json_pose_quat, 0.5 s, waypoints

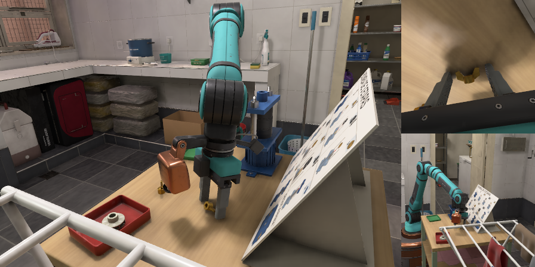R 847 28 814, 8 -11 -99, 80 61 0, 60. Camera 1333 107 1170, -91 -18 -36, -18 98 -5
{"arm": {"position": [0.847, 0.028, 0.814], "rotation": [0.063, 0.442, 0.894, -0.032], "gripper": 0.060}}

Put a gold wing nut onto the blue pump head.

{"arm": {"position": [0.846, 0.026, 0.819], "rotation": [0.051, 0.424, 0.904, -0.026], "gripper": 0.031}}
